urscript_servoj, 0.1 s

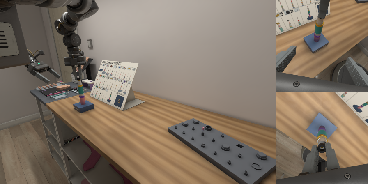R joints 95 -7 -114 60 -72 17 141, 588 -7 206, -1 -1 -100, 31 -95 0, 17. L joints 93 41 -124 103 -14 11 73, 542 130 210, 13 -72 -68, -98 -18 0, 110. Torso joints 845. Camera -221 -543 390, 93 21 -31, 20 -98 -5
servoj([1.6633, -0.1302, -1.9863, 1.0393, -1.2495, 0.2958, 2.4565]) # right
rq_move(216) # right
servoj([1.6245, 0.7206, -2.1575, 1.7988, -0.2380, 0.1951, 1.2718]) # left
rq_move(0) # left
set_torso([0.845])

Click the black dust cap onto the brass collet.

servoj([1.6524, -0.1337, -1.9914, 1.0289, -1.2429, 0.2907, 2.4522]) # right
rq_move(255) # right
